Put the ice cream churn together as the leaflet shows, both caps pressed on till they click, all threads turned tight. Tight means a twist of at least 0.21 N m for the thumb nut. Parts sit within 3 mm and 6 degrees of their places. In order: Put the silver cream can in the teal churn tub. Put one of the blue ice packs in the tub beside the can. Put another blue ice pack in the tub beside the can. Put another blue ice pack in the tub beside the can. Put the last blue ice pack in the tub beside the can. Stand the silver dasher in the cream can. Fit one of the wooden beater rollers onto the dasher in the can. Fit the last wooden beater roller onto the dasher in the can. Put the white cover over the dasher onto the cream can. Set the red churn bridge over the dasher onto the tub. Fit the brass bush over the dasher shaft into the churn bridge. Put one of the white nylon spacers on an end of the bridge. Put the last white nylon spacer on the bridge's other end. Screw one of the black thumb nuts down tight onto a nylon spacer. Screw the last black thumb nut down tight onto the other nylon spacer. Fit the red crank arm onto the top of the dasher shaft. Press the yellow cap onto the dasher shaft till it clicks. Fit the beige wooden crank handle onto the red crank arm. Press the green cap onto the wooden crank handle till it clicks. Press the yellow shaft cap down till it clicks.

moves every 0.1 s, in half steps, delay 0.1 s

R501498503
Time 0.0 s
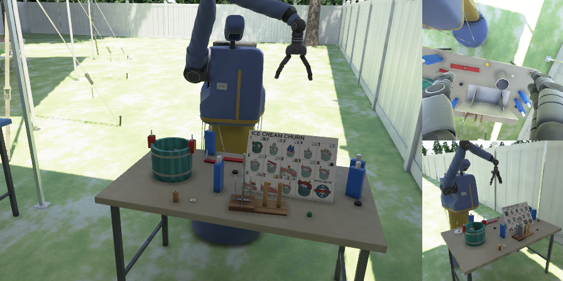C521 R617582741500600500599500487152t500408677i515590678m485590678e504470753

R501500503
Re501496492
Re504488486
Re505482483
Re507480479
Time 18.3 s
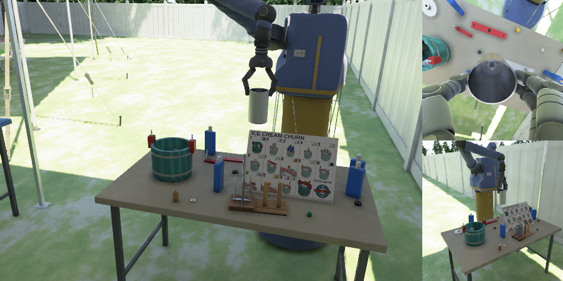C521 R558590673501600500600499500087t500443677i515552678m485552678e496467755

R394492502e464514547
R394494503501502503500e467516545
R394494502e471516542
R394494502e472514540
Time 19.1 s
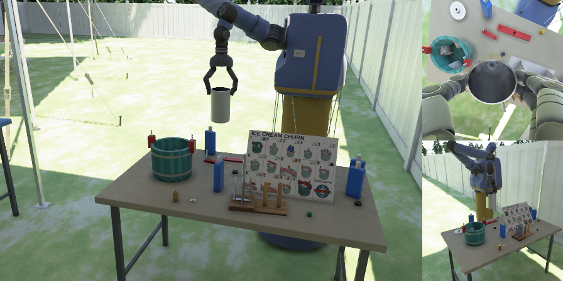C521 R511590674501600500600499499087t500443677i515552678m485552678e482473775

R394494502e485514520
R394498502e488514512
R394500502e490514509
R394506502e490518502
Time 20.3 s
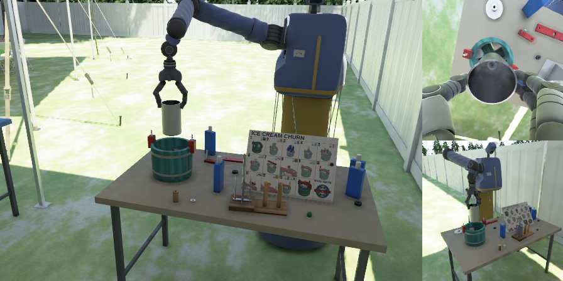C521 R454609674502600500600498500087t500443677i515552678m485552678e472492779

R505506502
R506496501
hold
hold
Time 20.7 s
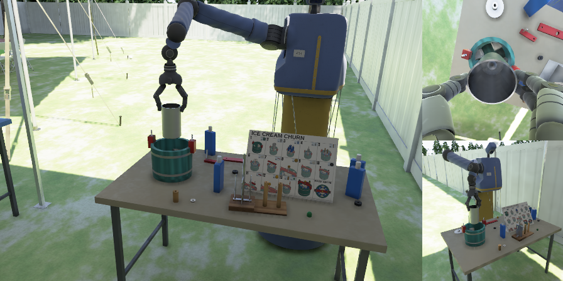C521 R454611674501600500600499500087t500443677i515552678m485552678e471495779

hold
R501522503
R500550504
R500572504e486562487
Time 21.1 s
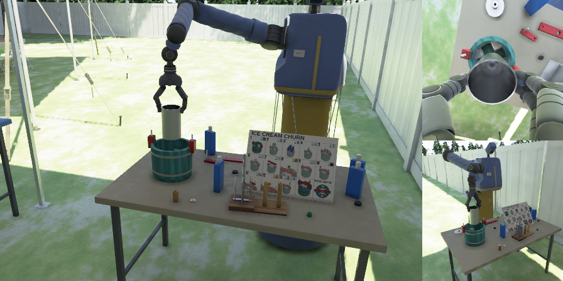C521 R454615674501600500600499500087t500443677i515552678m485552678e471496779

R501580503e485568489
R503584503e489564484
R505586504e489574486
R505584502e491572485
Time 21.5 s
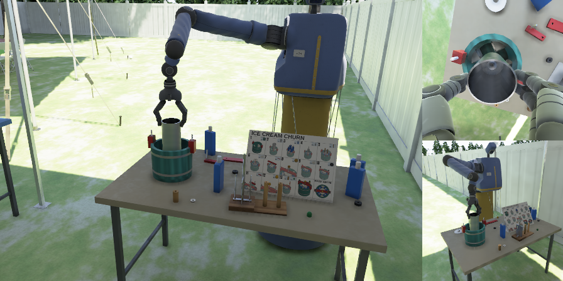C521 R453633675501600501600499499087t500443677i515552678m485552678e468507777

R505584504e495566482
R504576502e496568483
R504568502e498566486
R503554503e500544491
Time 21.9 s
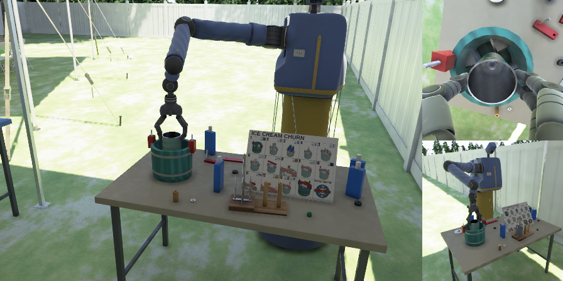C521 R453651675501600501600499499087t500443677i515552678m485552678e467521775

R502534501e502526490
R504516502
hold
hold
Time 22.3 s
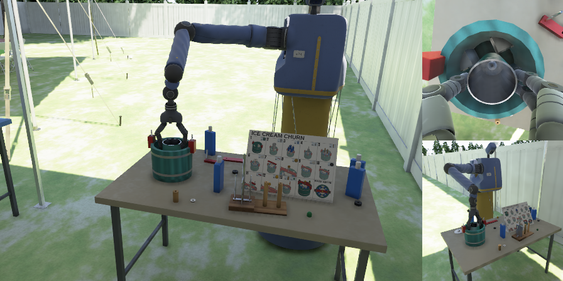C521 R453659675501600500600499499087t500443677i515552678m485552678e467527774

R502494501
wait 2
R501496503
R501496503
R501498503
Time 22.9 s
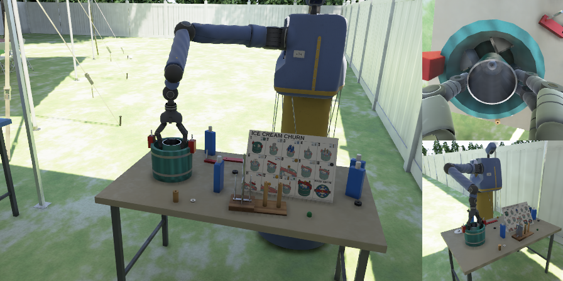C521 R453659675501600500600499499087t500443677i515552678m485552678e467527774

R502502501502500501500t500517499i500487499m500487499
Rt500506500i500496500m500496500
Rt500499500i500501500m500501500
Rt500498500i500502500m500502500
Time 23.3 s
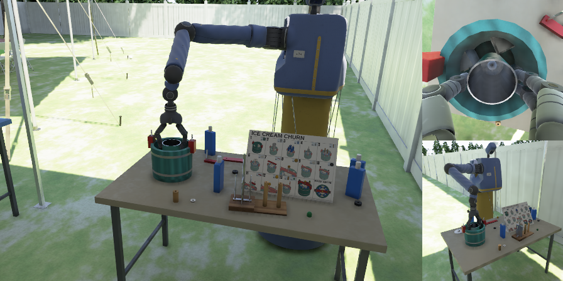C521 R453660675501600501600499499088t500442677i515553678m485553678e467527773

Rt500497500i500503500m500503500
Rt500496500i500504500m500504500
Rt500492500i500511500m500510500
Rt500495500i500509500
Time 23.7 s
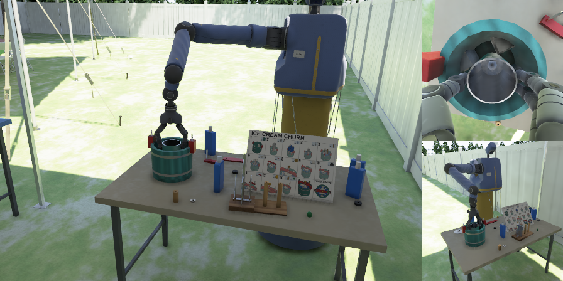C521 R453660675501600501600499499095t500439677i515556678m485556678e467527773

hold
hold
hold
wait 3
R504472502
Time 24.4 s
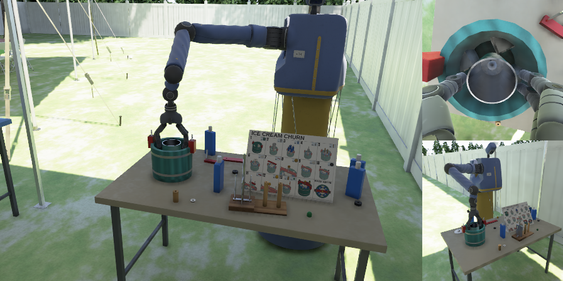C521 R453660675501600501600499499108t500434677i515565678m485564678e467527773

R504442502t500508500i500496500m500496500
R504412500500496500500t500516500i500488500m500488500
R509398495500490500500t500513500i500488500m500488500
R525396483500482500500t500506500i500488500m500488500e508454491
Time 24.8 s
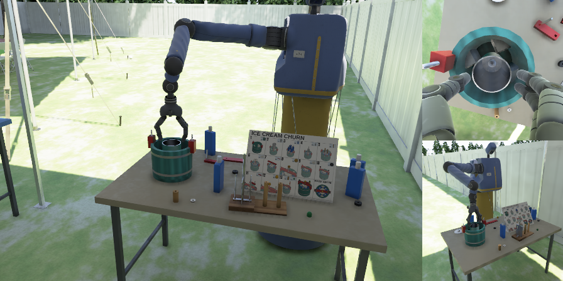C521 R453647675501600500600499502090t500445677i515557678m485557678e466523776

R543408471501478498500t500502500i500488500m500488500e515454476
R565432456501474498500t500502500i500488500m500488500e522464455
R581460446501470498500t500507500i500488500m500488500e527482440
R590482439501466498500t500511500i500488500m500488500e532490427
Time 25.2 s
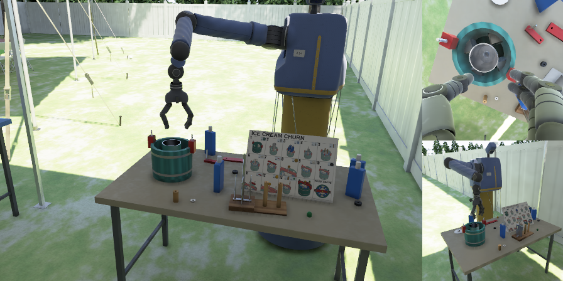C521 R464631667501600500598499519071t500449677i515543678m485543678e469513773

R590500439501466498500t500512500i500488500m500488500e535496426
R592508440501464498500t500512500i500488500m500488500
R589510441501466498500t500512500i500489500m500490500
R590512439501466498500t500513500i500495500m500495500
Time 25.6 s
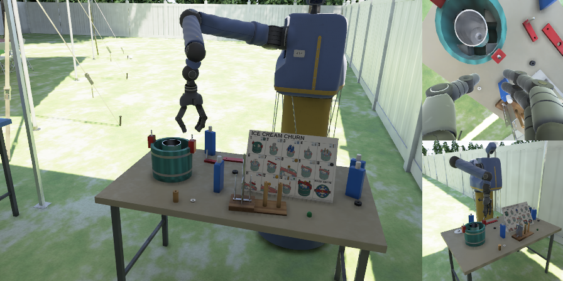C521 R482632654502600502590497543043t500463677i515529678m485528678e475511759

R592514440499466497500t500502499
R592518440499466497500t500507497i500493498m500492498e549508423
R589522441501468498500t500503499i500498499m500498499e554510421
R583534445500470500500t500510498i500494498m500494498e554522423
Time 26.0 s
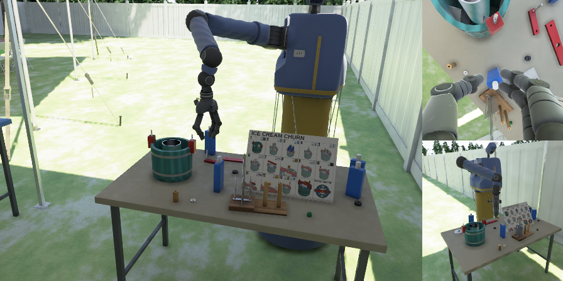C521 R501636641503600503577496564027t500473675i515522677m485522677e485511743

R570546454500472500500t500515496i500491497m500492497e546532435
R544550474498480499500t500499501i500502501m500502501e531534455
R520544489t500494503e516534474
R504526502498498499500e505526489
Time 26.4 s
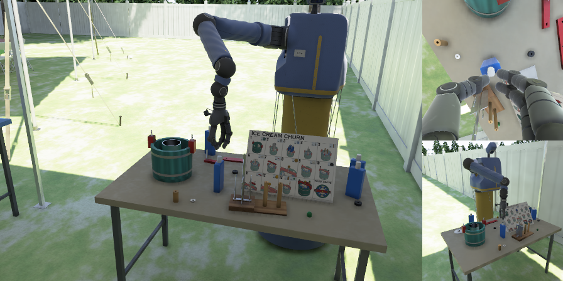C521 R513646633503600504565495576016t500480674i515519676m485519676e494516730

R501508503m500503501e502514495
hold
hold
hold
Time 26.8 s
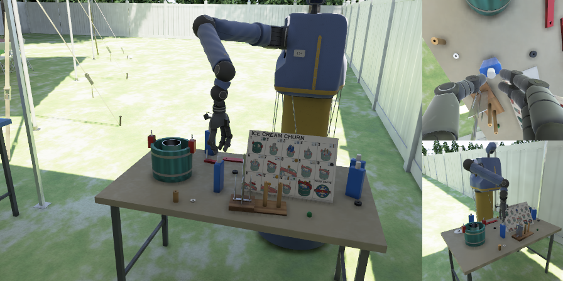C521 R513648633503600503564495576025t500475677i515523678m485523678e494518729

hold
hold
hold
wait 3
R500516496
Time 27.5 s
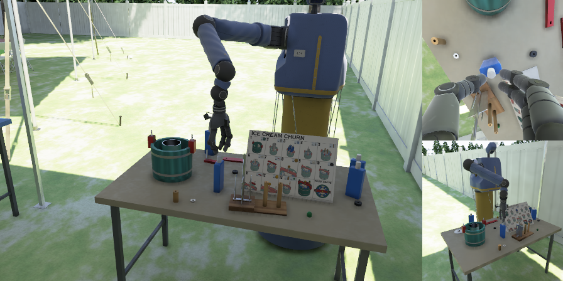C521 R513648633503600503564495576025t500475677i515523678m485523678e494518729

R500536491
R501546494
R502534496
R502518501
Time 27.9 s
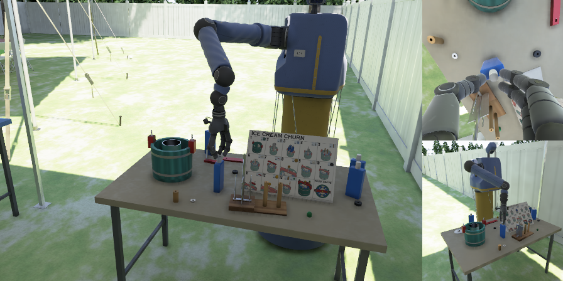C521 R512655631503600504564495576025t500475677i515523678m485523678e496522727

hold
hold
Rt500504500i500497500m500496500
Rt500505500i500496500m500495500
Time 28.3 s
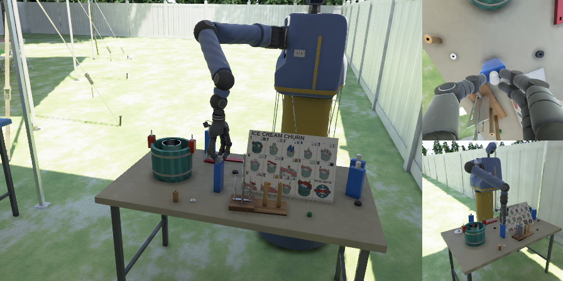C521 R512657631503600503564495576025t500475677i515523678m485523678e496524727

Rt500505500i500496500
Rt500505500i500496500m500495500
Rt500505500i500501500m500495500
Rt500505500i500501500m500495500
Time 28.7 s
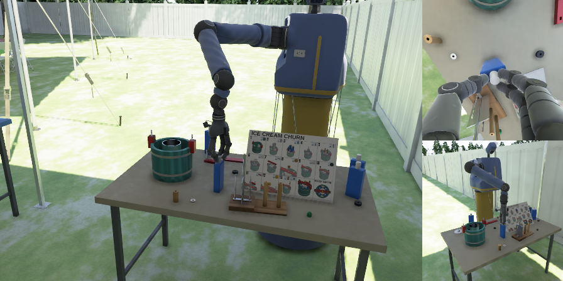C521 R512658631503600503564495576015t500481677i515519678m485518678e496524727

Rt500501500i500499500m500499500
Rt500507497i500493498m500495498
Rt500512494i500490497m500491496
hold
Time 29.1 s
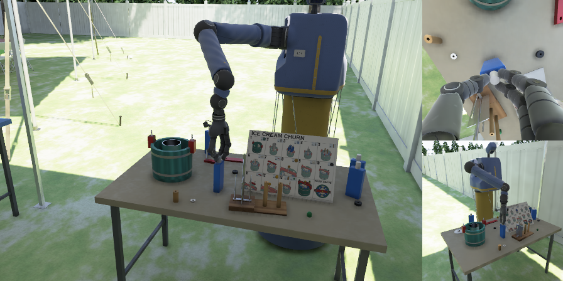C521 R512657631503600503564496576012t500483677i515519678m485516678e496524727

Rt500512495i500490497m500491497
Rm500492497
hold
hold
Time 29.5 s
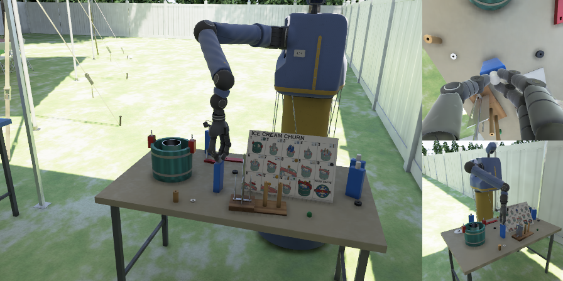C521 R512658631503600503564495576009t500485676i515518678m485514677e496524727

R502470501500502500500
R502440501500504500500
R499408502500506500500t500512495i500489496m500492497
R497392507502510501500t500514494i500488496m500490496e499448513
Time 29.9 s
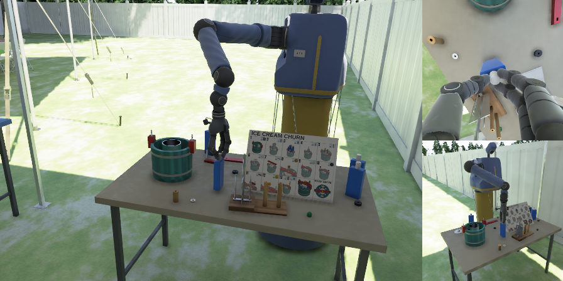C521 R512652631503600503565496576009t500485676i515518678m485514677e495521728

R492382508502512501500t500516493i500487495m500489496e501442513
R484384511500514500500i500486495e496446518
R473390517500516500500e491452525
R464394521502518501500e489456530
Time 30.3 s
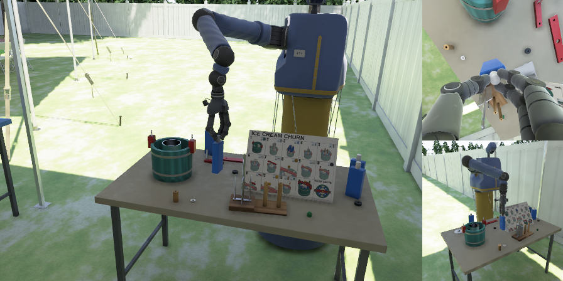C521 R510630632503600503571496570008t500485676i515518678m485514677e493508733

R455400528502520501500e488456532
R443408536502522501500e493442536
R431422542502524501500e489450541
R421434546500526500500e480470546
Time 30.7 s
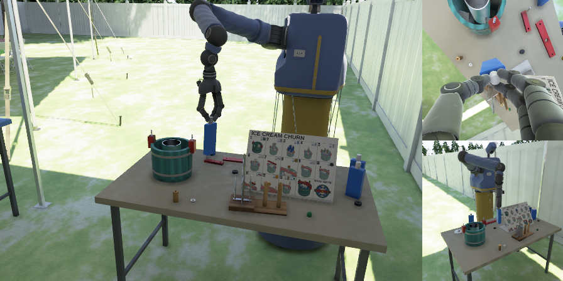C521 R500610638503600502581496559008t500485676i515518678m485514677e489497743

R414450552500528500500e471492546
R409460554500530500500e471498546
R408470556502530501500e473504543
R410480555502528501500e476506540
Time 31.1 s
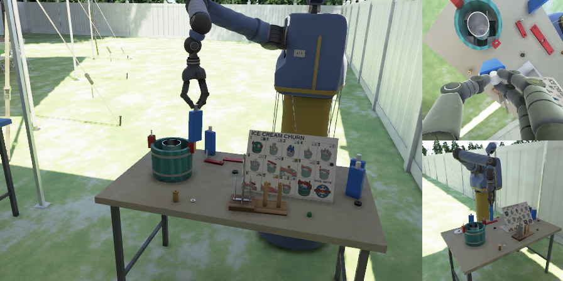C521 R481599648504600501591496541008t500485676i515518678m485514677e483492755

R414504552502528501500
R425528546500524500500
R455544528500516500500
R484544512499508502500
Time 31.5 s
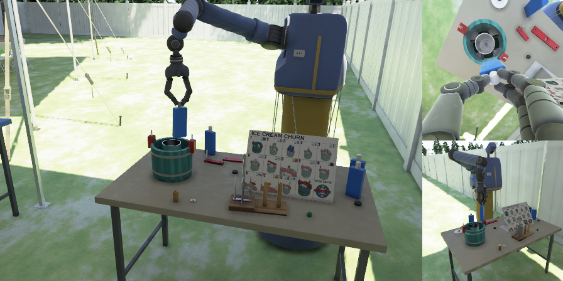C521 R463600659505600501597495523008t500485676i515518678m485514677e477495765

R501526503
R505506502
R505494502500500500500
hold
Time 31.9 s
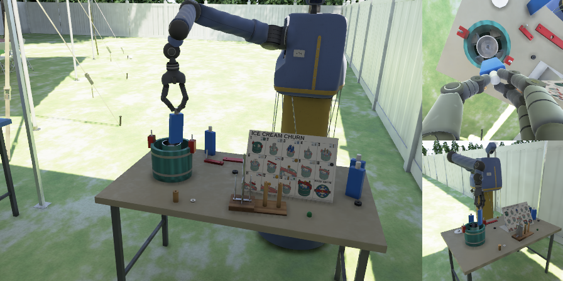C521 R460607660505600501598495519008t500485676i515518678m485514678e475498766

hold
R502496501
hold
hold
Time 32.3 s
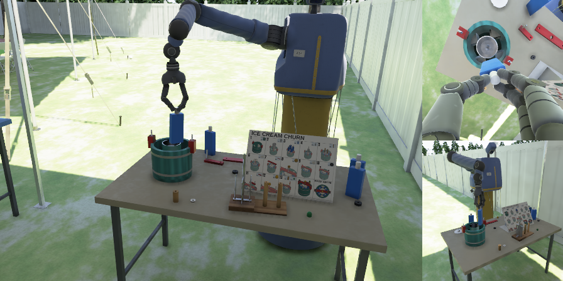C521 R460607660505600501598495519008t500485676i515518678m485514678e475499766

hold
R504494502
hold
R504494500
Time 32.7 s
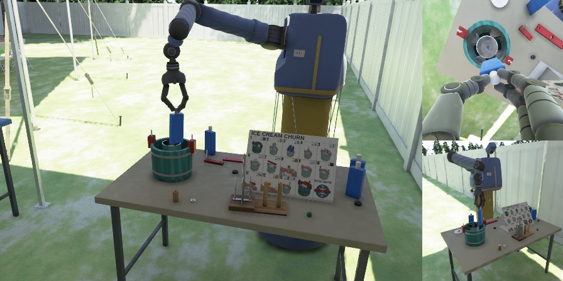C521 R460607660505600501598495519008t500485676i515518678m485514678e475499766

hold
hold
hold
R502506496503504497500
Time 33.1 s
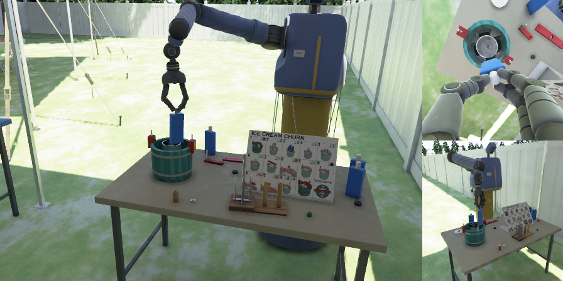C521 R461607660505600501598495519008t500485676i515518678m485514678e475499766

R501516492505508493500
R501522492504508495500
R503520499
R501516507
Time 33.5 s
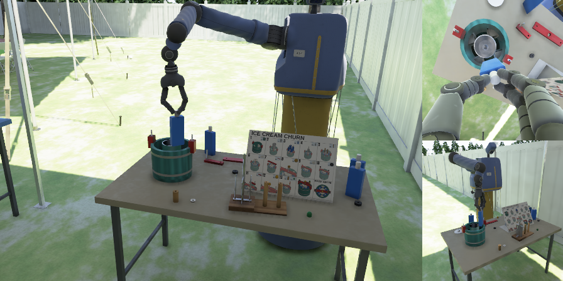C521 R460611658508600503599491515008t500485676i515518678m485514678e476501761

R500516511e500510496
R501526507
R504540502
R505554498
